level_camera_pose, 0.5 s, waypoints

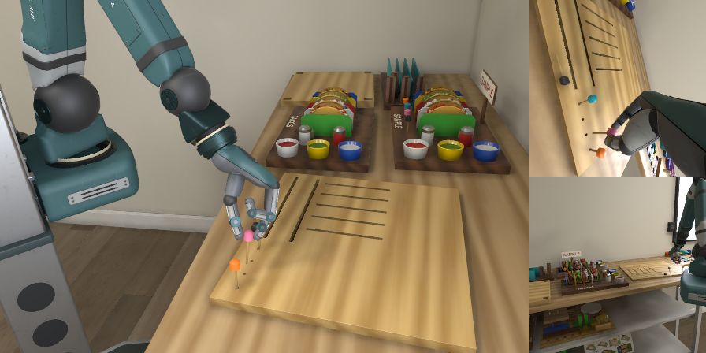R -48 402 581, -13 90 -42, 99 17 5, 5, tips 15 32 124, 16 59 125, 7 43 71. Base. Camera 495, -3 46 89, 100 6 0
R488600395487590458599517505005t500500500i500500500m500500500 B500500500

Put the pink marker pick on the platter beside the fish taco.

R497577433502591459591515538000t500503499i500497499
